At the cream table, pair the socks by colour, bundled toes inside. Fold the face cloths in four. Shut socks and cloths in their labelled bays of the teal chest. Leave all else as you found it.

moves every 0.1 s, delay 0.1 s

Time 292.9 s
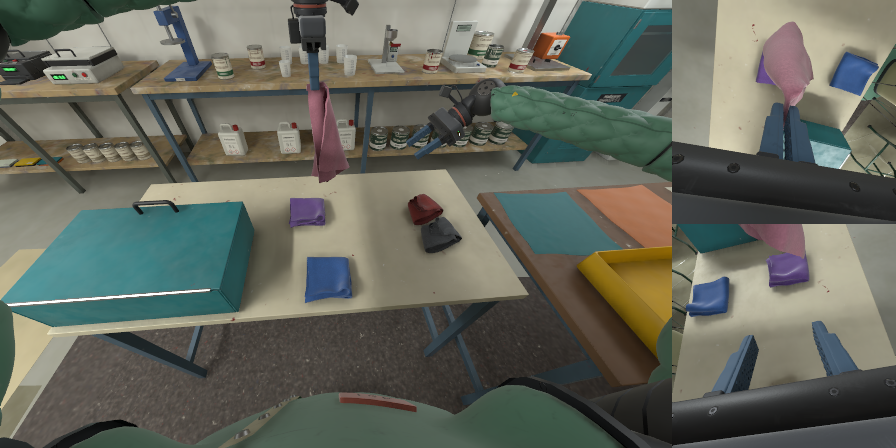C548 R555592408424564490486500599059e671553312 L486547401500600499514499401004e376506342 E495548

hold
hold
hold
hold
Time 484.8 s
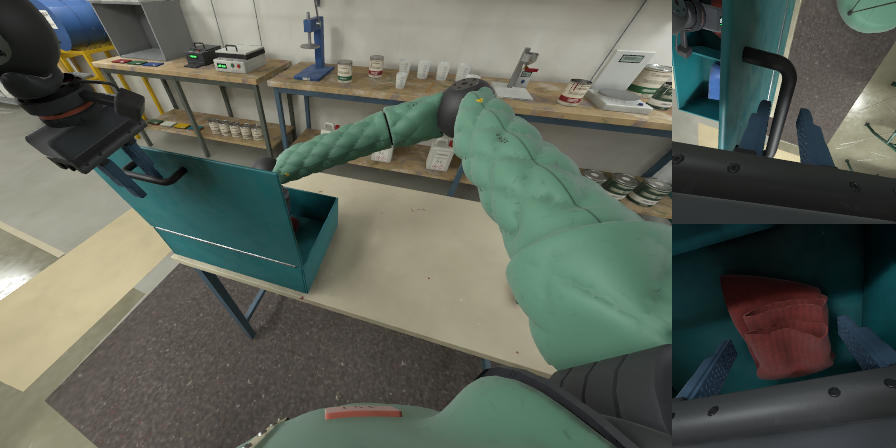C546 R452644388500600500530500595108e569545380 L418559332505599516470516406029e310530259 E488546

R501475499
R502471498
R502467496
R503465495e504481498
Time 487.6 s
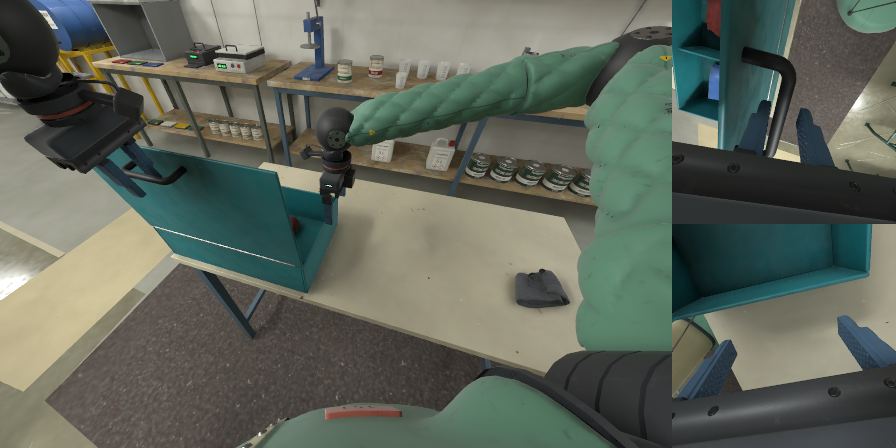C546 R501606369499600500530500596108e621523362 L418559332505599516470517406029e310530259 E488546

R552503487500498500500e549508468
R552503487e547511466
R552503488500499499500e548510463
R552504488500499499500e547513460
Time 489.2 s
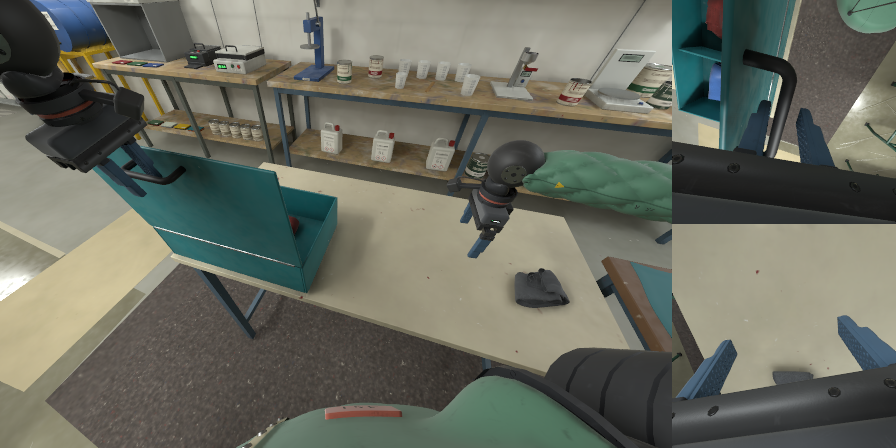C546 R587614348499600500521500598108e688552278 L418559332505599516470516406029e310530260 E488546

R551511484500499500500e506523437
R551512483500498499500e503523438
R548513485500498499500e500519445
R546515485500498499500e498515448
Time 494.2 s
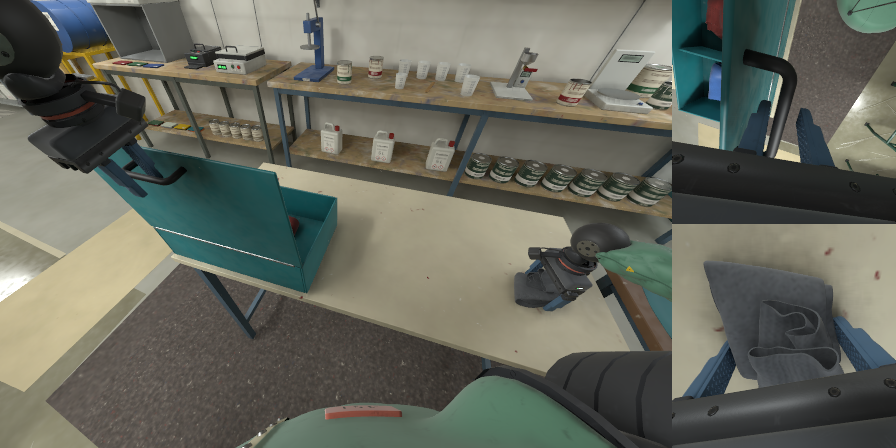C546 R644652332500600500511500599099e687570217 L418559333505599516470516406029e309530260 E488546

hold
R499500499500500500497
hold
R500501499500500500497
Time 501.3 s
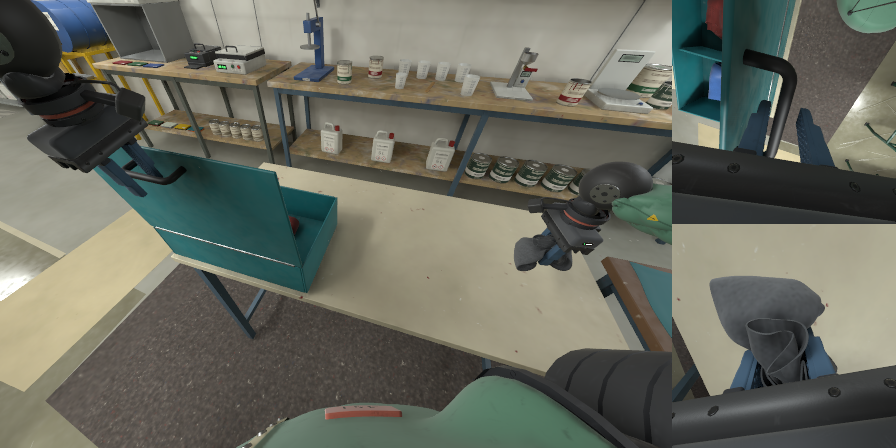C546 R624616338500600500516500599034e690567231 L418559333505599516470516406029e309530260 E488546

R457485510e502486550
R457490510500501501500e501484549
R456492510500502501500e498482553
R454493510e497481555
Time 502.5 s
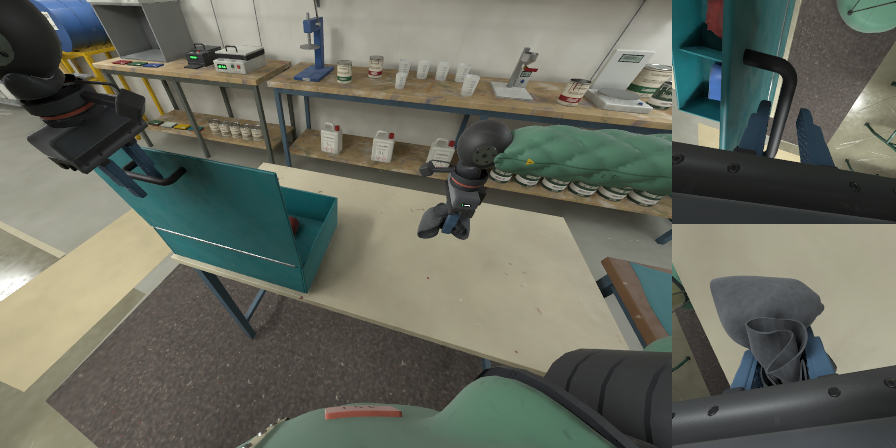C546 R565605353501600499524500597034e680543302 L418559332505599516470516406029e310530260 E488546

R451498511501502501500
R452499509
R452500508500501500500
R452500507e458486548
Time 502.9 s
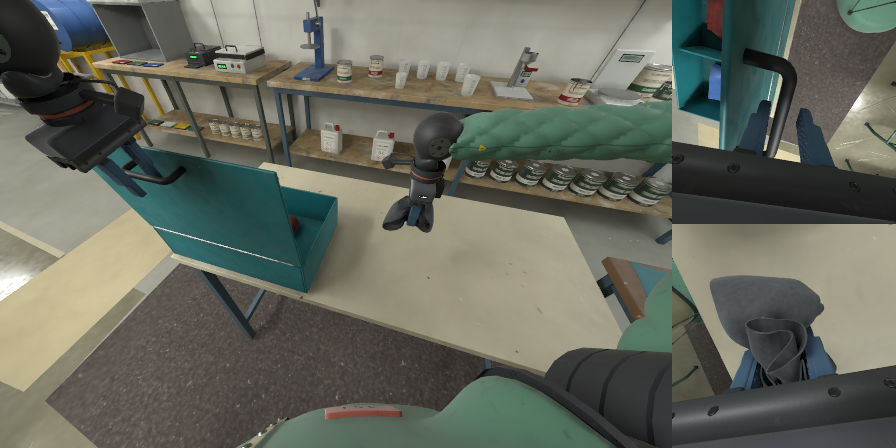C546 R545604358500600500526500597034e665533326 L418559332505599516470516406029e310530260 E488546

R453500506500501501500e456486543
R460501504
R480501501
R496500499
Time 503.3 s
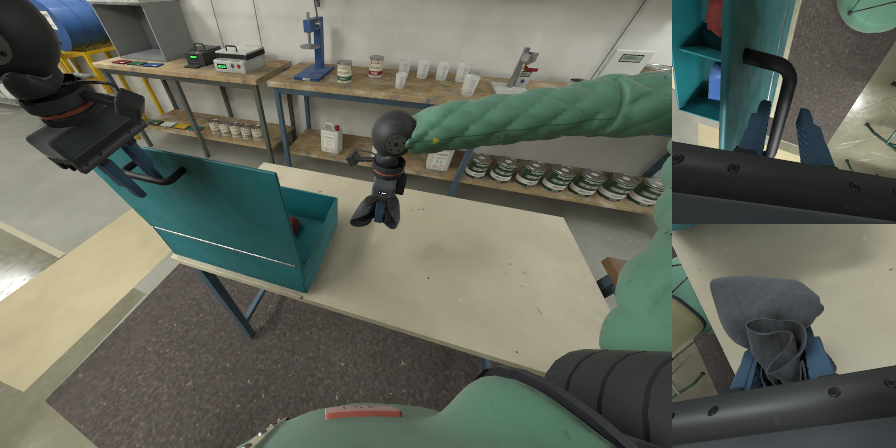C546 R526604360500600500527500596034e648528343 L418559332505599516470516406029e310530260 E488546

hold
hold
hold
hold
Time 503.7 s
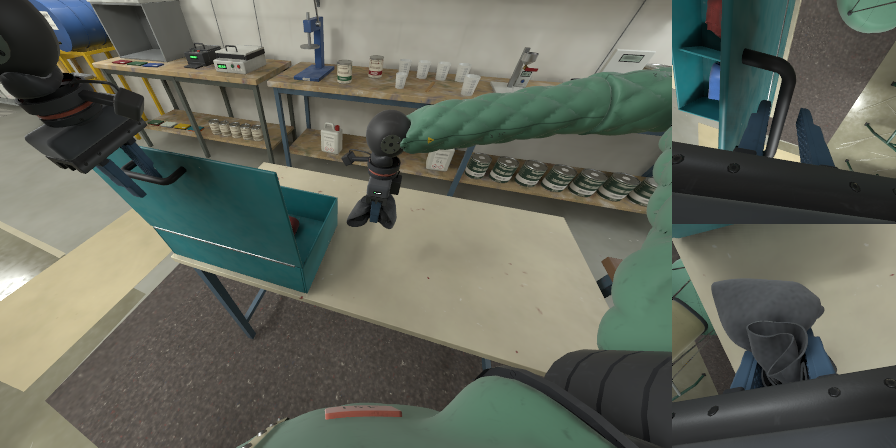C546 R524604360500600500527500596034e647528344 L418559332505599516470516406029e310530260 E488546

hold
R495500498
R488500498500500500497
R480501498500501500496
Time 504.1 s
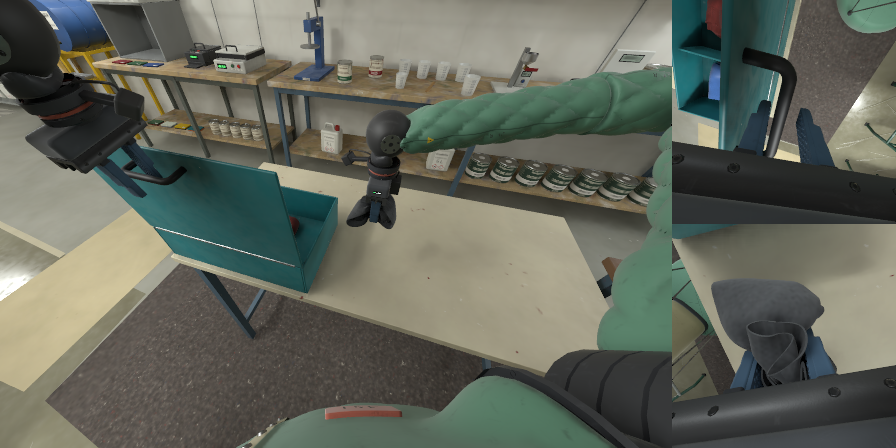C546 R523604360500600500527500596034e646528345 L418559332505599516470516406029e310530260 E488546

R473501497500501500490
R468501496500501500500e466493524
R464501496500501500507e461493526
R463501497501501500500e460495525
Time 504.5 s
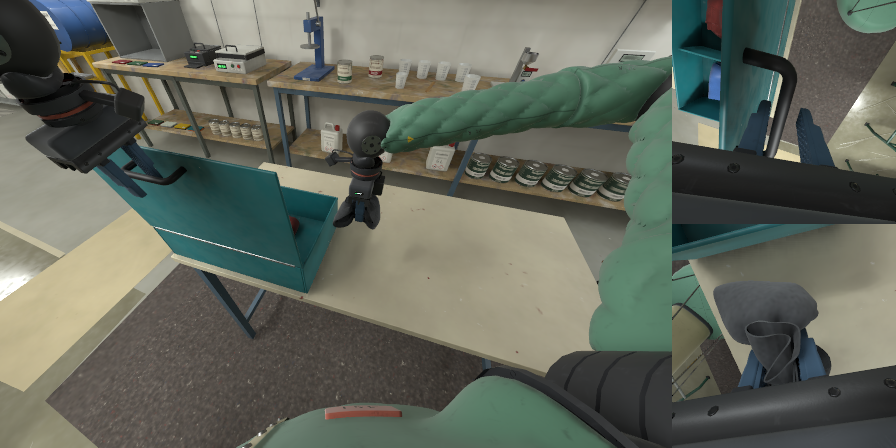C546 R513604360500600499529501596024e636526353 L418559332505599516470516406029e310530260 E488546

R463502498501501500500e461496523
R462502498500501500497e460495522
R461502499500501501500
R459503500
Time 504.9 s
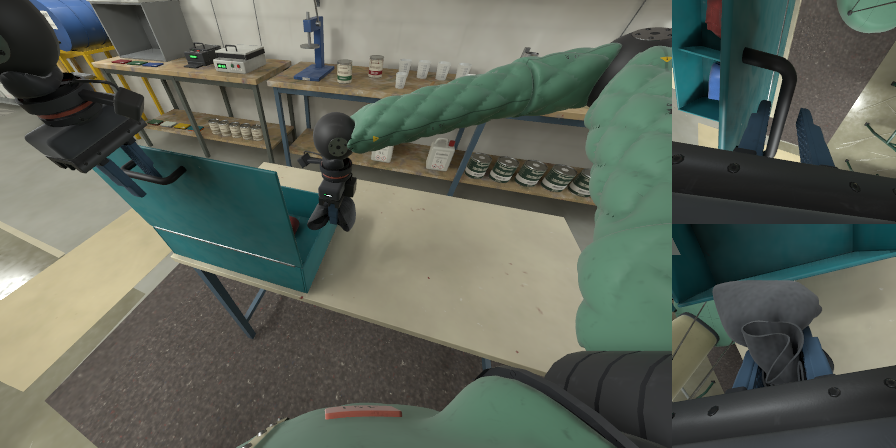C546 R497605359501600500530500595031e619523363 L418559332505599516470516406029e310530260 E488546

R458505501
R460507501e455501517
R462508501
R469509500
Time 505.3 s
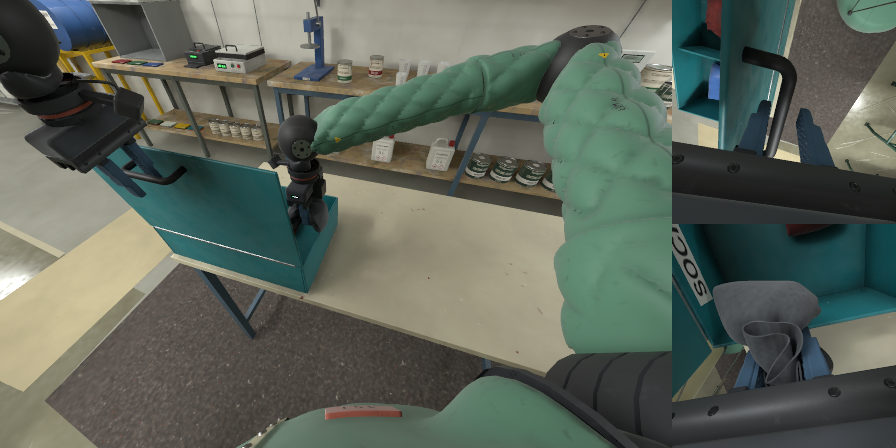C546 R479607360500600500530500595029e601524371 L418559332505599516470516406029e310530259 E488546

R478513498
R484520497
R488527497
R492532497e485517506
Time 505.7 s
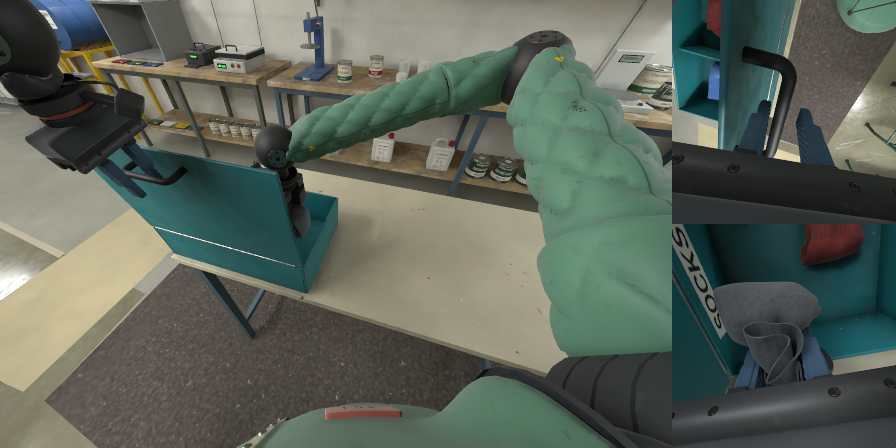C546 R468612359500600500530500595029e589527375 L418559332505599516470516406029e310530260 E488546

R494534496e485516505
R497531496
R499530496
R500526497
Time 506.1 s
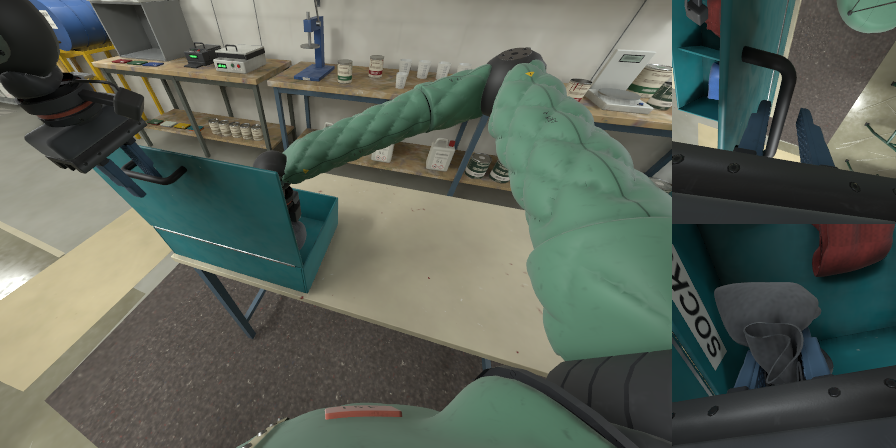C546 R465626358500600500530500595029e583533377 L418559332505599516470516406029e310530259 E488546

R501525497
R501526497
R501523498
R501520498
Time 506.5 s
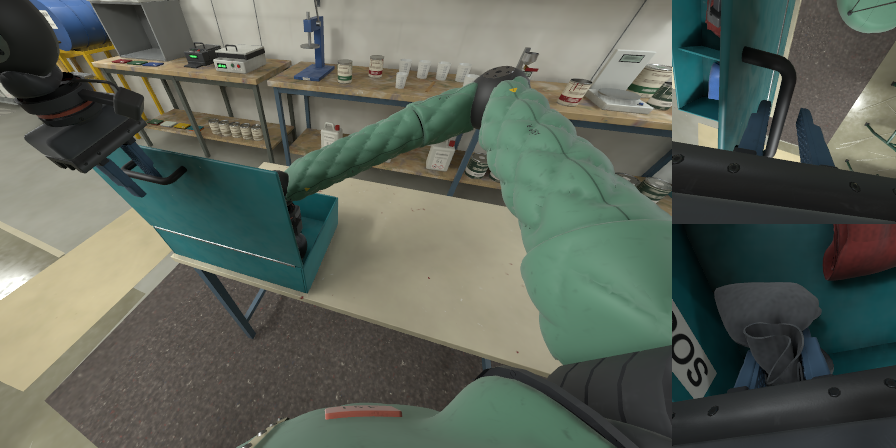C546 R465637357500600500531500595029e581541378 L418559332505599516470516406029e310530259 E488546

R501518499
R501516499e495507501
R501514499
R500512499
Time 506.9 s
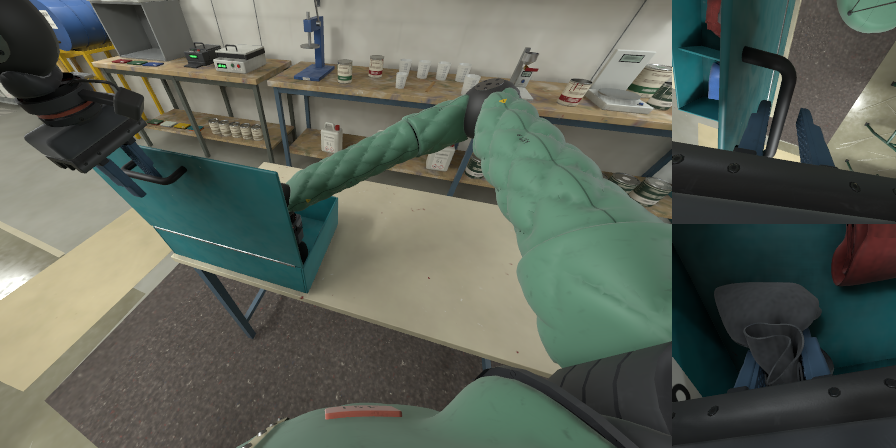C546 R465645357500600500530500595029e580545379 L418559332505599516470516406029e310530259 E488546

R501510499
R501506500
R501504500
hold
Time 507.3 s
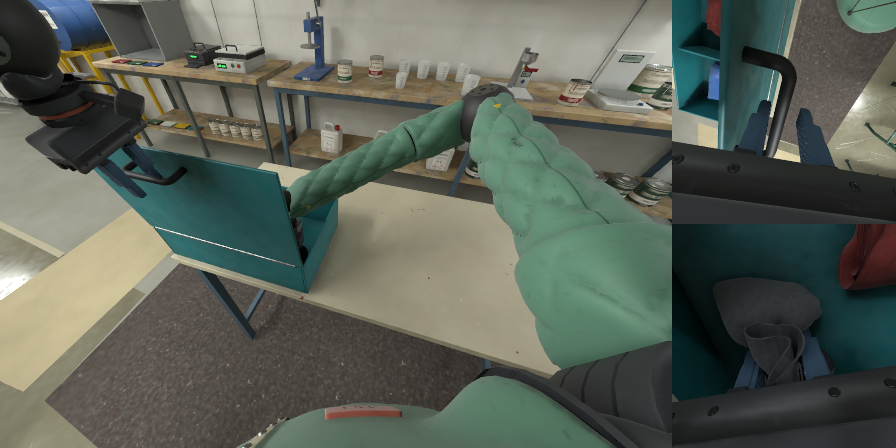C546 R464649357500600500530500595029e579548379 L418559332505599516470516406029e310530259 E488546

hold
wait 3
R503501499
hold
hold
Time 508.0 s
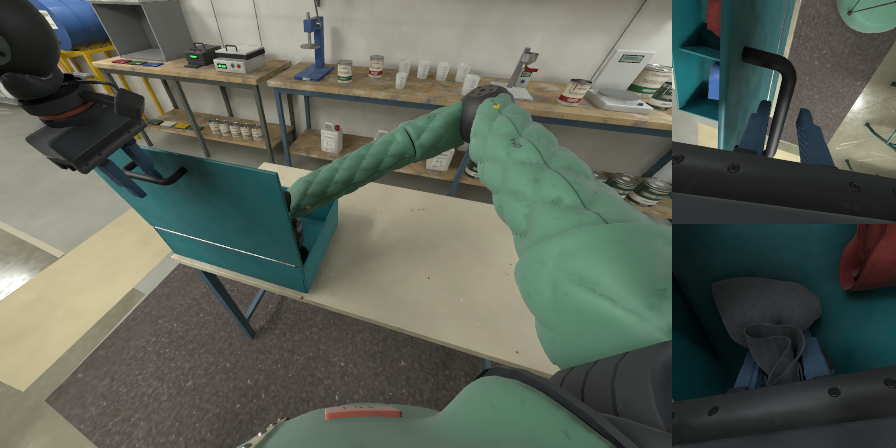C546 R465649357500600500530500595029e579548379 L418559332505599516470516406029e310530259 E488546

hold
R501501499500500500540
R501501499500500500540
R501501500500500500540
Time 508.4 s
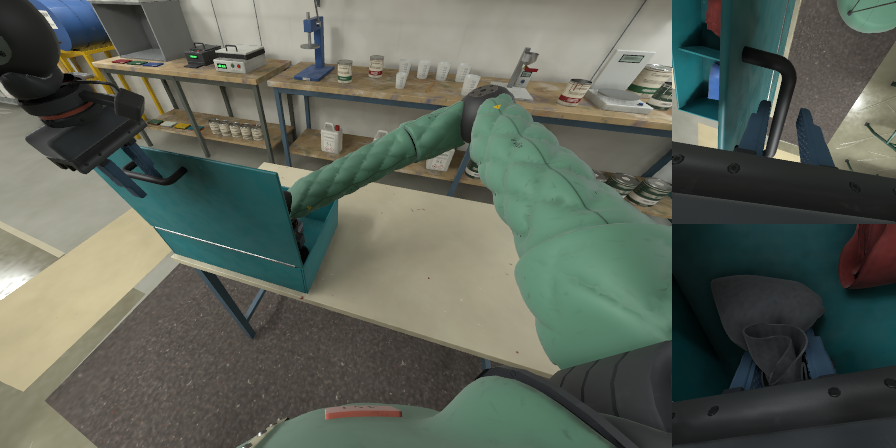C546 R465650357500600500530500595045e580548379 L418559332505599516470516406029e310530259 E488546

R501500500500500500540
R501500499500500500534
hold
hold
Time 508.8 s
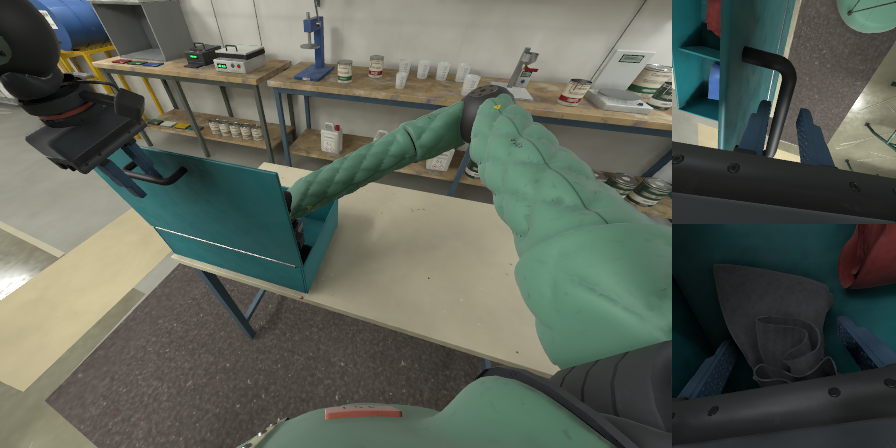C546 R465650357500600500530500595106e580548379 L418559332505599516470516406029e310530259 E488546

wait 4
R501499500
R501498500
R501495499
R501493499
R500489500
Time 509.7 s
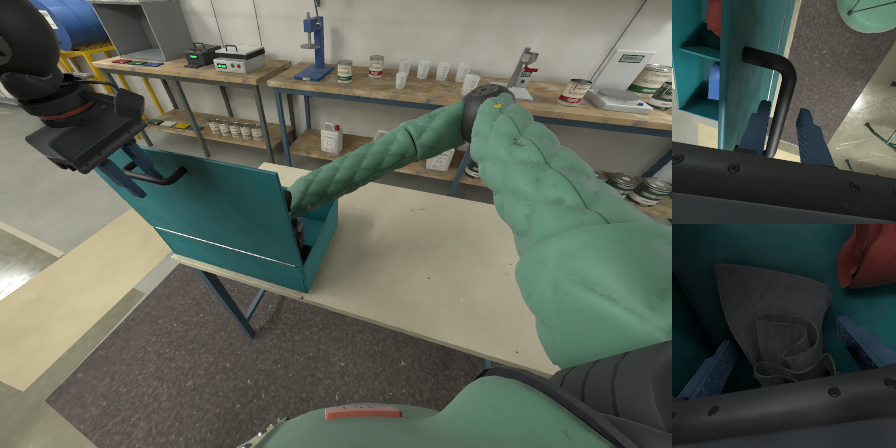C546 R465648357500600500530500595106e580547379 L418559332505599516470516406029e310530259 E488546

R500486500
R501483500
R502482499
R502479500e502485499
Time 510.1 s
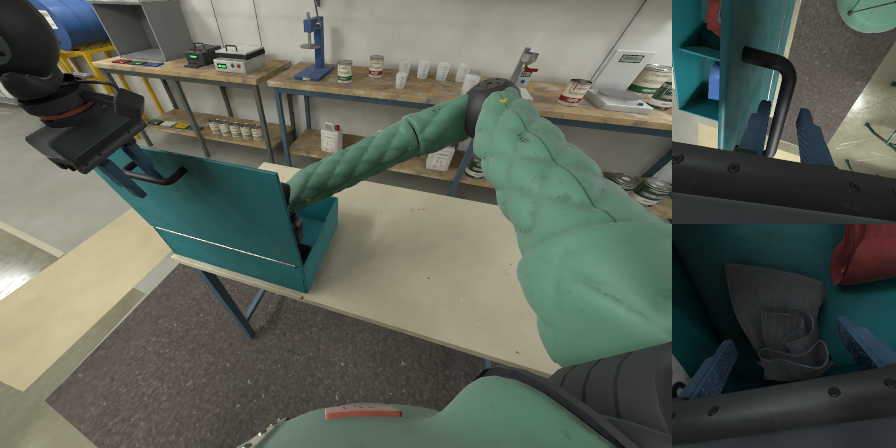C546 R465643357500600500530500595106e581544379 L418559332505599516470516406029e310530259 E488546

R501477501
R501473502
R502472502
R503468504
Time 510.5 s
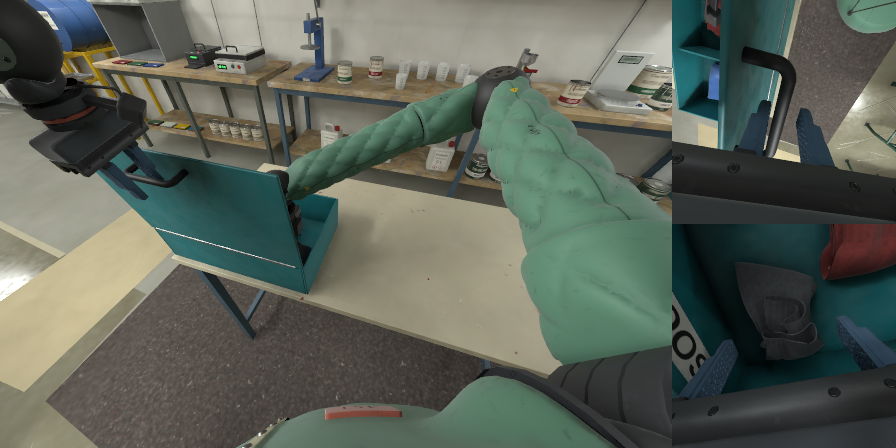C546 R465634358500600500530500595106e582539378 L418560332505599516470516406029e310530259 E488546

R503469505
R504468507
R505468509e508482495
R505471509e508483495
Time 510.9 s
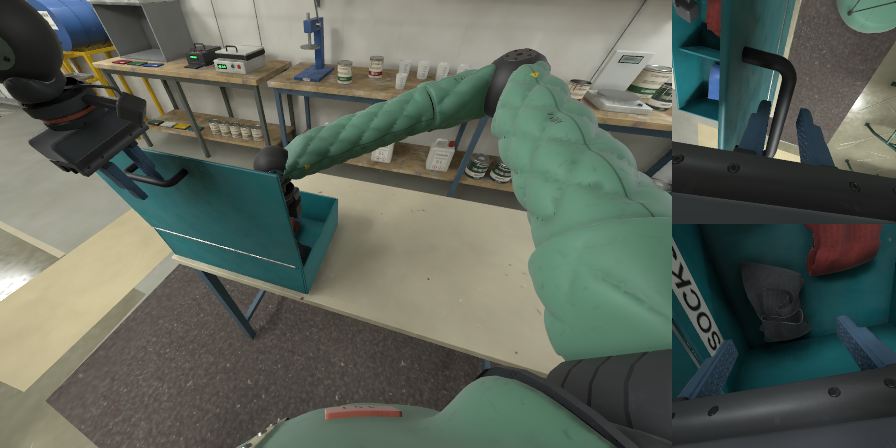C546 R466620360500600500530500595106e586532377 L418560332505599516470516406029e310530259 E488546

R505474508e506484495
R505479507e505488496
R504487505e503495498
R502494502e501500500
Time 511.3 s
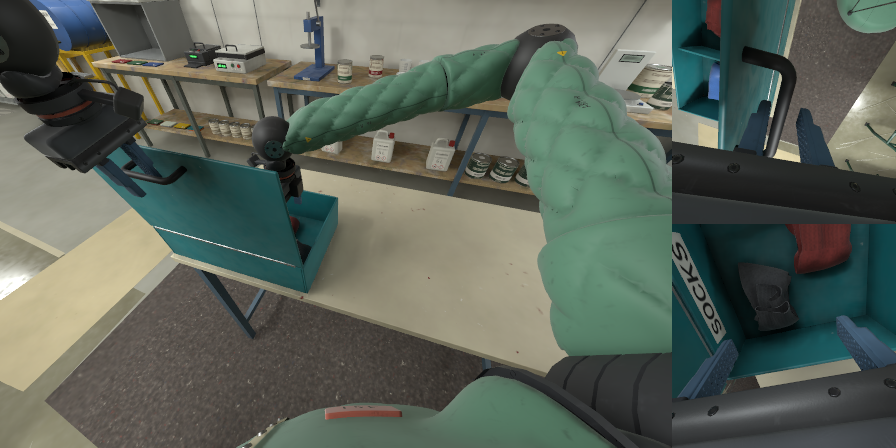C546 R467607364500600500531500595106e589523374 L418559332505599516470517406029e310530259 E488546

R501498500
hold
hold
R508498500
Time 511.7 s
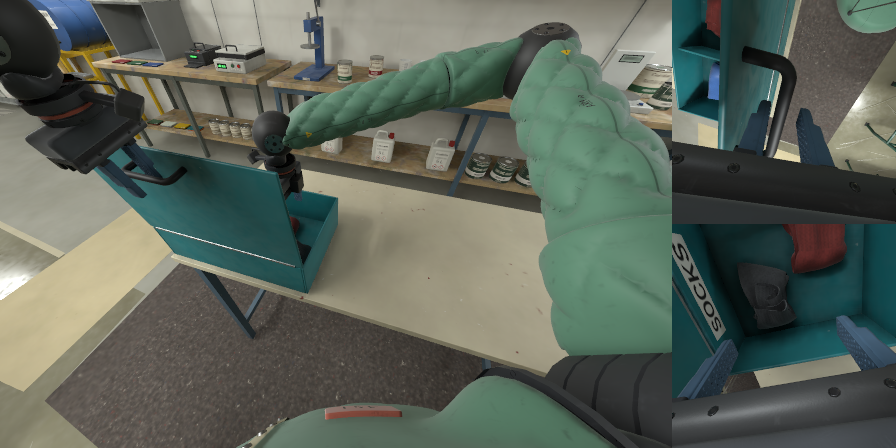C546 R468606365500600500530500595106e590523374 L418559332505599516470516406029e310530259 E488546

R515496501
R524493501
R532491501
R539489502
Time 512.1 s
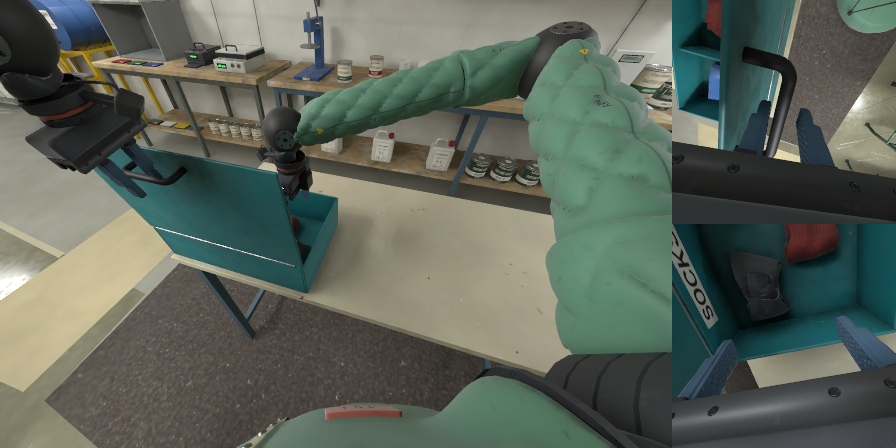C546 R475604365500600500531500595106e596523372 L418559332505599516470516406029e310530259 E488546

R543489503e540496483
R545490503e543495480
R545492502501500500500
R545494501
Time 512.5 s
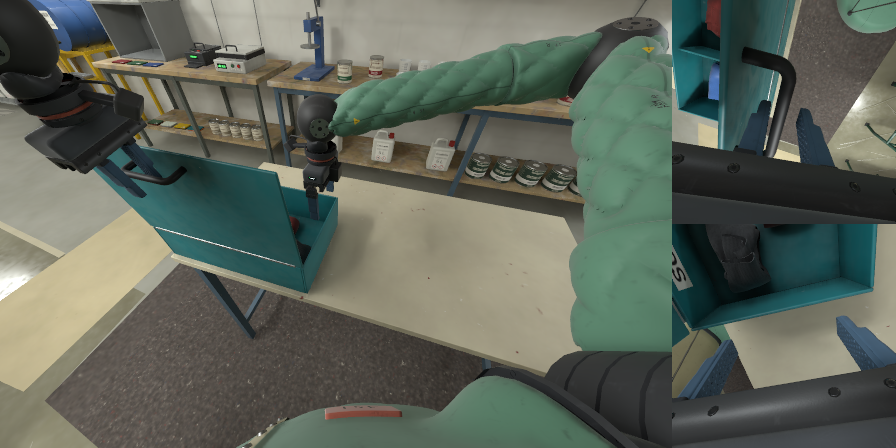C546 R492599367499600500530500595106e614521365 L418559332505599516470517406029e310530259 E488546

R546495502500499499500
R546496502e541504475
R545497502500499500500e542504472
R546497502500499500500e542507470
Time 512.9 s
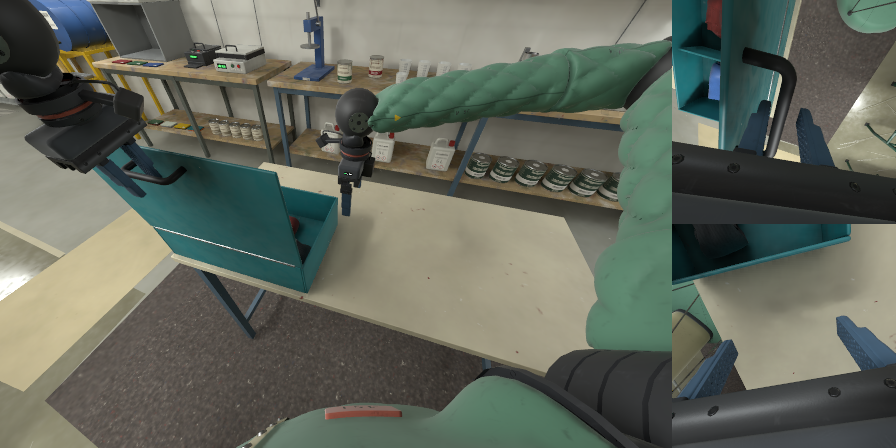C546 R512597368500600501529499596106e633523355 L418559332505599516470516406029e310530259 E488546

R547497502500498499500e538509470
R546497501e539509468
R545498501500499500500e535510467
R546498501500499500500e534511465
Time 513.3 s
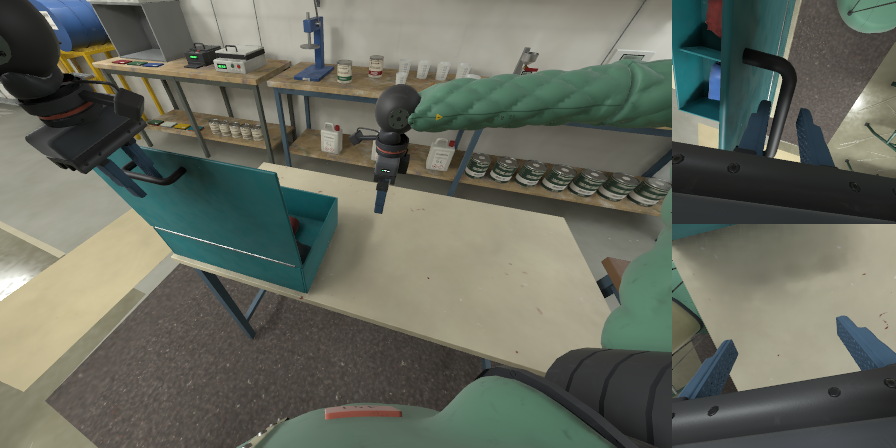C546 R531595369500600501527499596106e650526341 L418559332505599516470516406029e310530259 E488546

R545499501e532512465
R542500500500499499500e529511467
R536500500500499499500
R528500500500499500500
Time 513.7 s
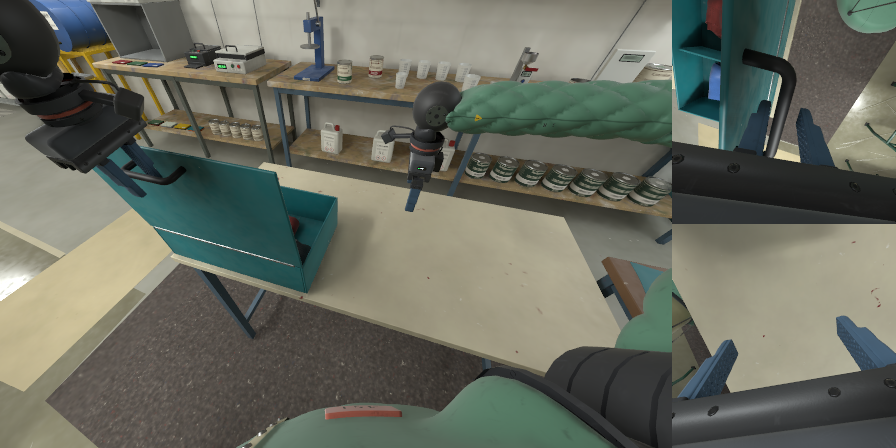C546 R549595369500600501526499597106e665531325 L418559332505599516470516406029e310530260 E488546

R519500500
R510500499
hold
hold
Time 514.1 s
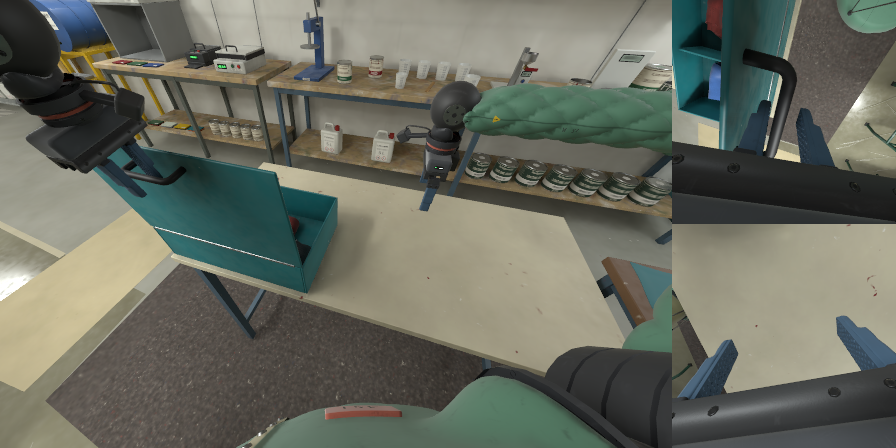C546 R556595370500600501525500597106e671534317 L418559332505599516470516406029e310530260 E488546

hold
hold
hold
R499500499
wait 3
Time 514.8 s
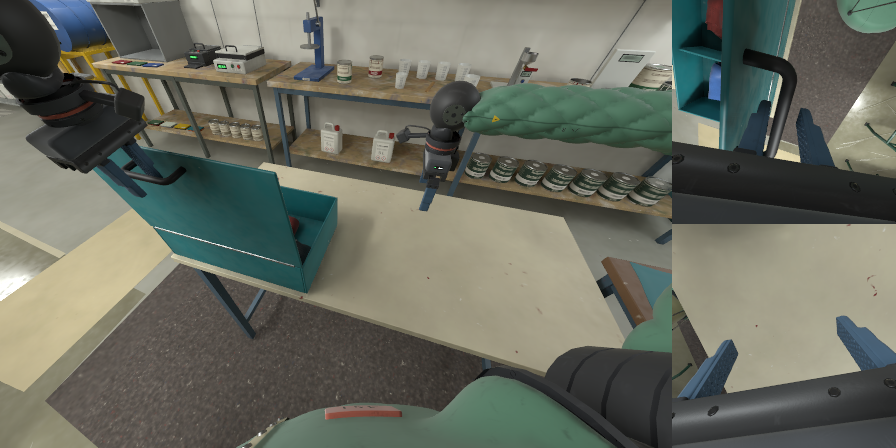C546 R556595370500600501525499597106e670534318 L418559332505599516470516406029e310530260 E488546

L500500500501500500494
L499499501502500500500
hold
L500500499501500499494
L500500499
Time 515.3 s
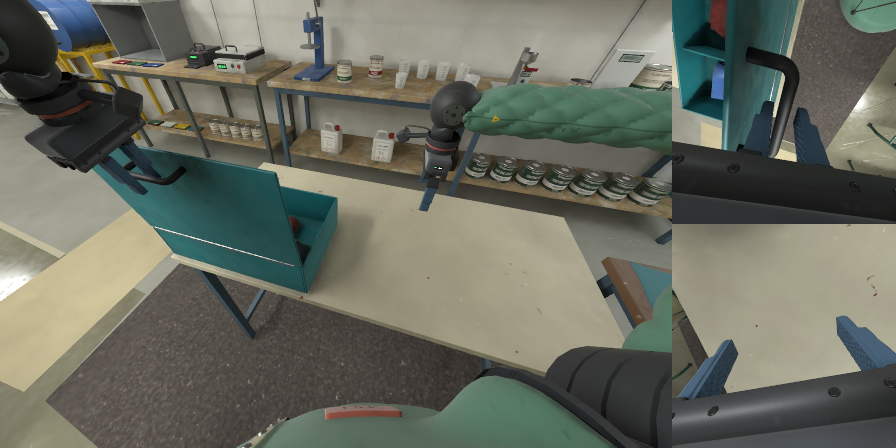C546 R556595370500600501525499597106e670534318 L417559333505598517470518406018e310530259 E488546

L500500498500500500494
hold
L500501498500500500496
hold
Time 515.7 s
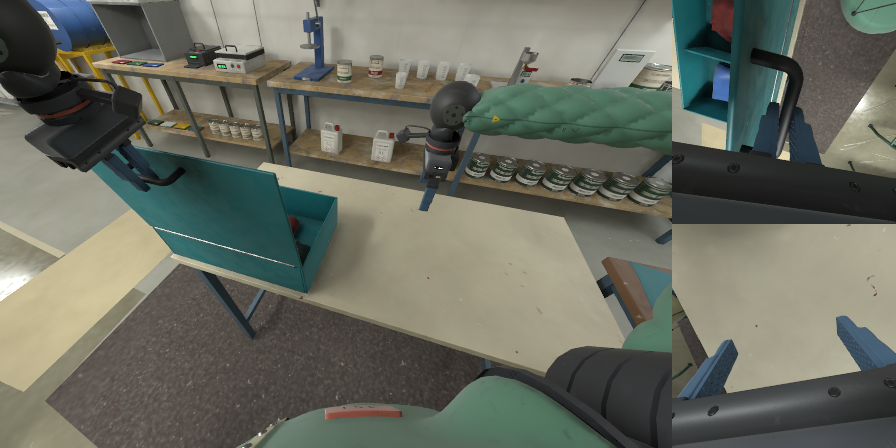C546 R556595370500600501525500597106e670534317 L418558333506598518470519406012e309530259 E488546

hold
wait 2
L500500501
L501499504
L503499508502499500500
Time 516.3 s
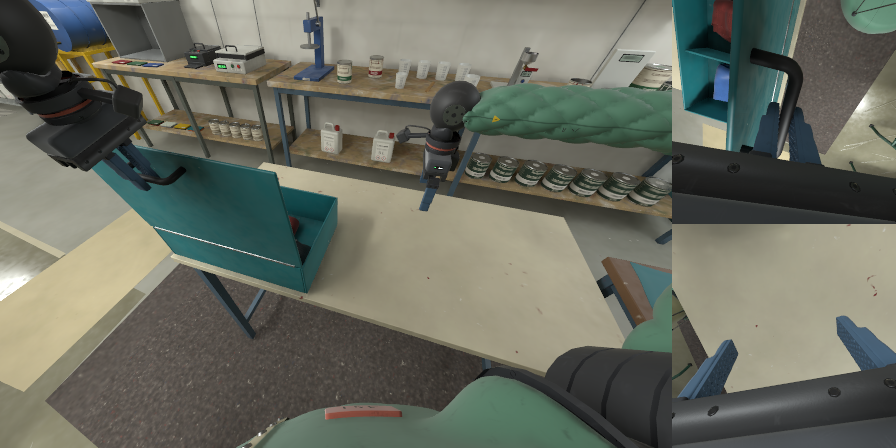C546 R556595370500600501525499597106e670534318 L418558334506598517469518407012e310530259 E488546

L504498513503499500500
L505498517504499499500
L506498520505499499500
L506499520505499499500
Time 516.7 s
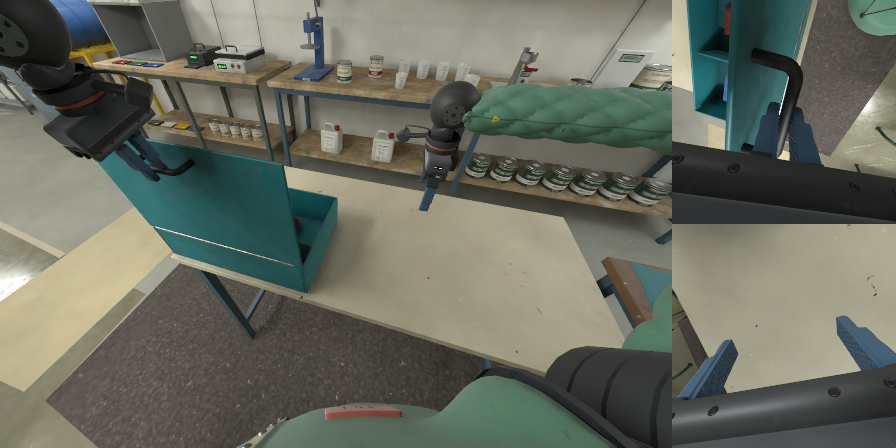C546 R556595370500600501525500597106e670534318 L420557340507598521470522407012e311530264 E488546

L506500520505499499500
L506500520505499499500
L506501521506499498500e505499511
L506501520505499498500e504499510
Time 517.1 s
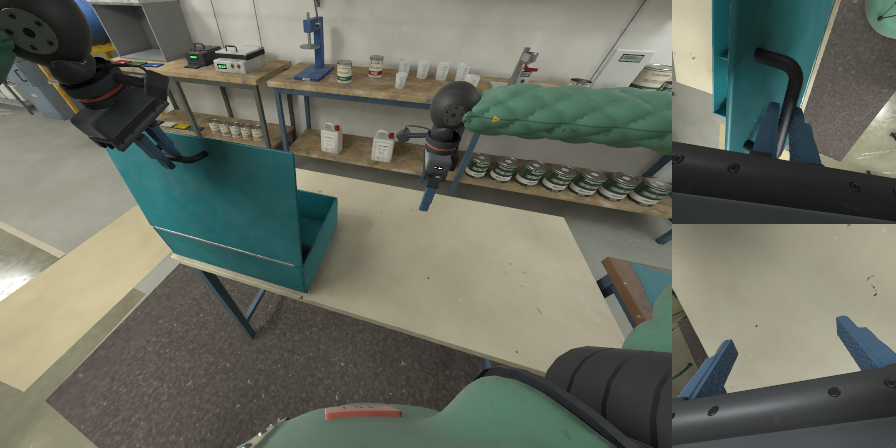C546 R556595370500600501525499597106e670534318 L423557349509596527470528409012e313530269 E488546

L506502520505499499500e505499512
L506503520505499499500
L506503520504499499500
L506504519503499499500
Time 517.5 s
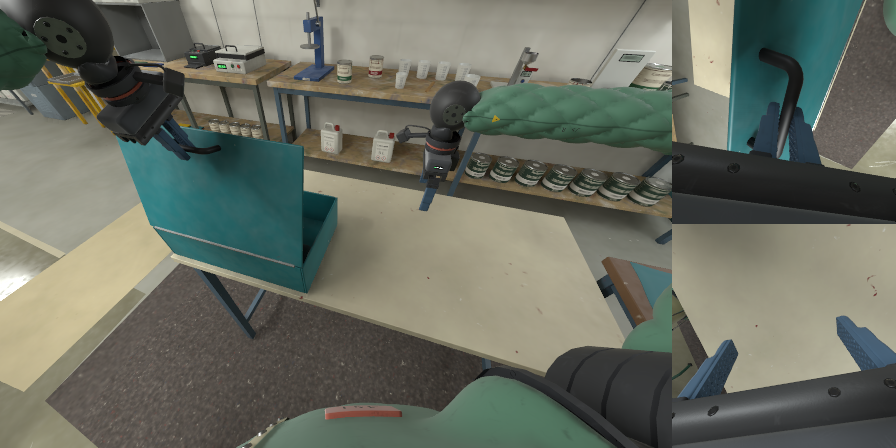C546 R556594370500600501525499597106e670534318 L425557358511594533471535411012e315530273 E488546

L506504519503499499500
L506505519503499499500
L505506518504499499500
L505507518
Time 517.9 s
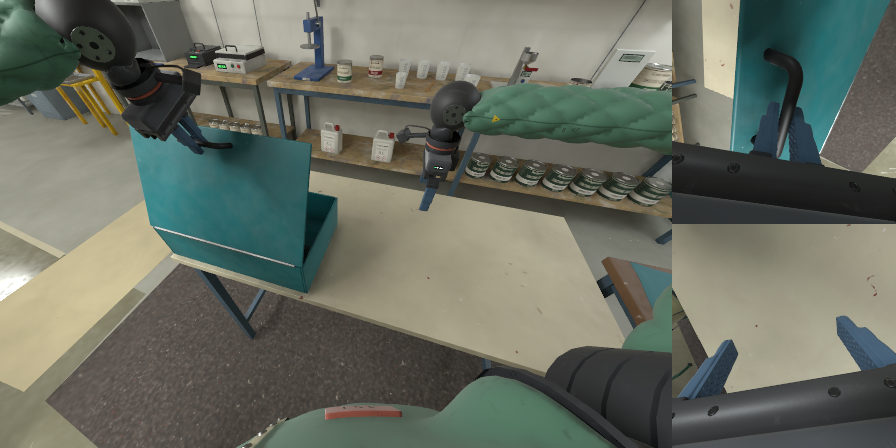C546 R556594370500600501525499597106e670534318 L428559366512593536471538412012e317531279 E488546

L505507518503499499500
L505508518503499499500
L505509518503499500500e506501512
L505510517502499500500
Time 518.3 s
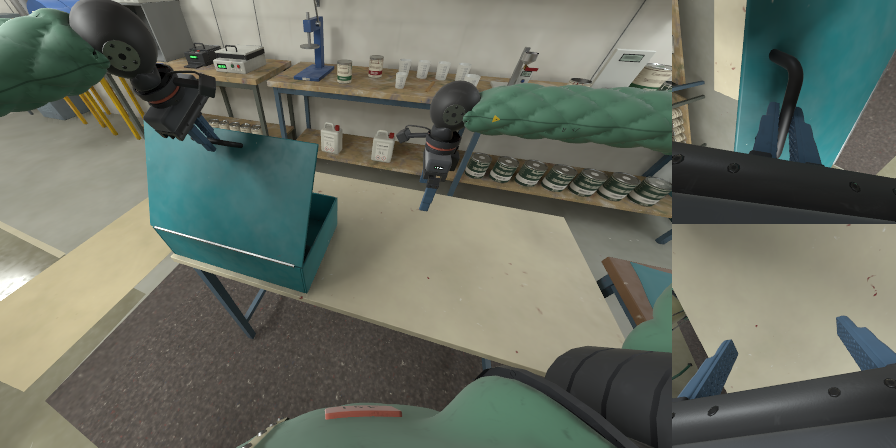C546 R556595370500600501525500597106e670534317 L431562374513591539472542414012e319533284 E488546

L505510516
L504511515499499500500
L504511515
L504512515499499501500
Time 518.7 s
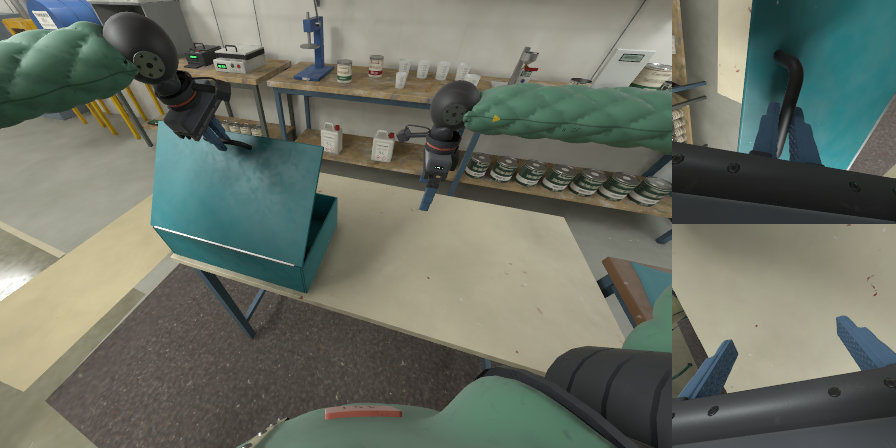C546 R556594370500600501525499597106e670534317 L433566382513591539472541413012e322533290 E488546

L504512515499499501500
L503511512499499500500
L503510510499499500500
L502508507
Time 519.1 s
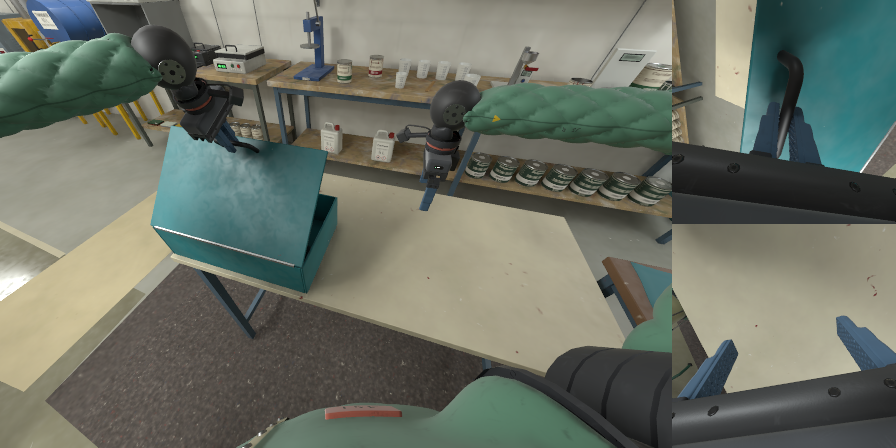C546 R556594370500600501525500597106e670534317 L435571388512592537472539412012e326535295 E488546

L501506505
hold
hold
hold
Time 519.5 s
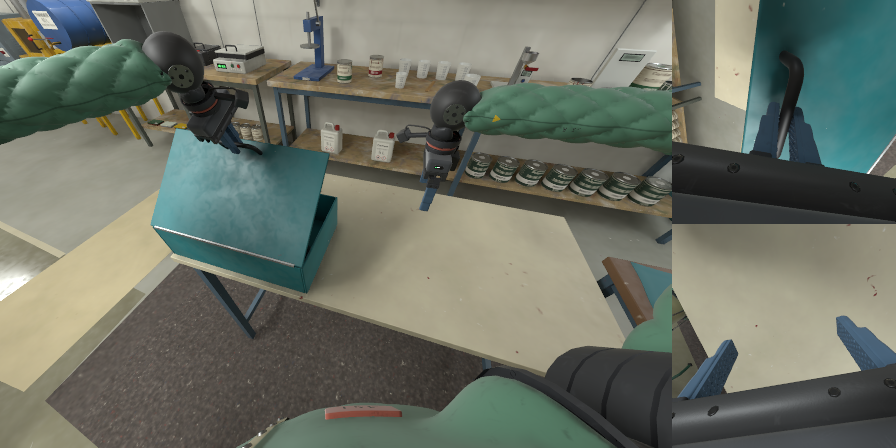C546 R556594369500600501525500597106e670534317 L436573390512592537472539412012e327536297 E488546

hold
L500502501
L500504503
L501507506499499501500
L502509509
L503511510498499501500
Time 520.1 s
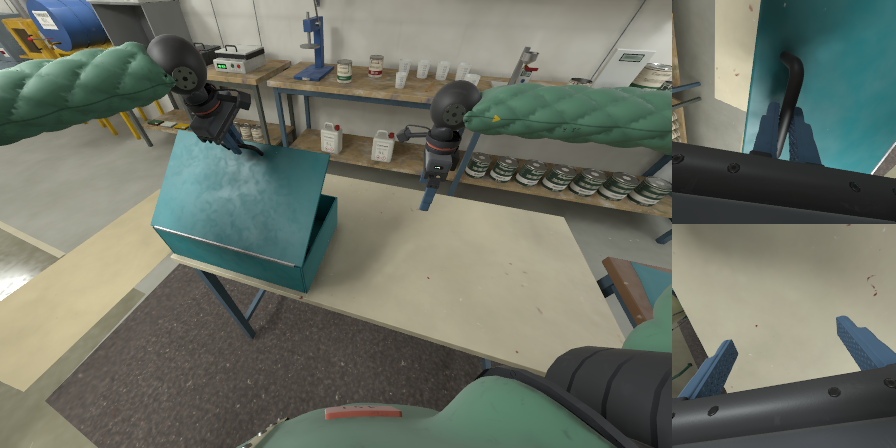C546 R556594370500600501525499597106e670534317 L436574392511593536472538412012e328537299 E488546

L503513511496499501500e510501514
L503514511495500501500e513499516
L502515510494499502500
L502515509494499502500
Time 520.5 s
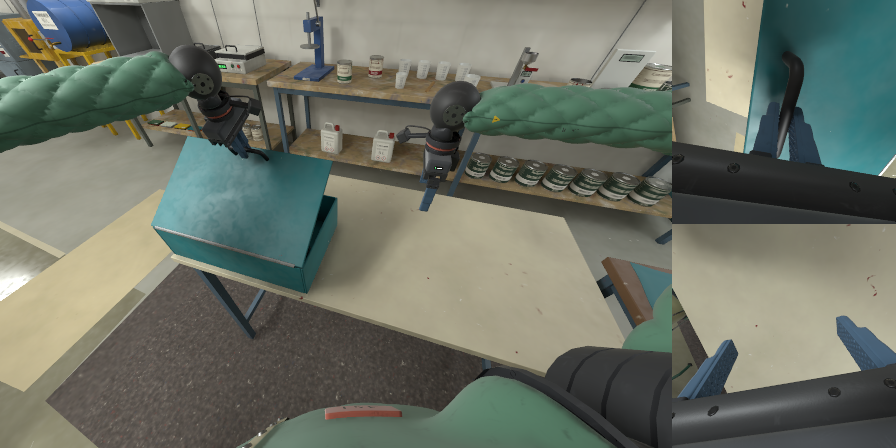C546 R556595370500600501525499597106e670534317 L438580397510595530471532410012e332538304 E488546

L502515509494499502500
L502516509495499502500
L501516508495499502500
L501517508494499502500
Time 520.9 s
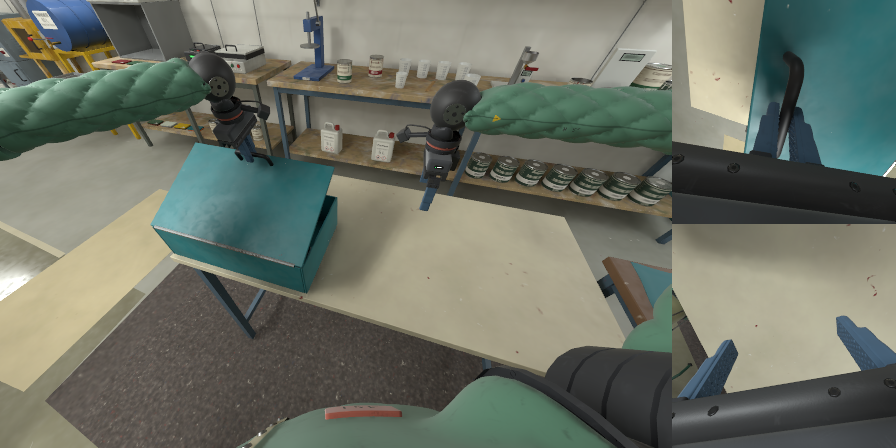C546 R556594369500600501525500597106e670534317 L439587401507597521470522407012e337539310 E488546

L501516507494499502500
L501516506494499503500
L500515505494500503500
L500515504494500502500
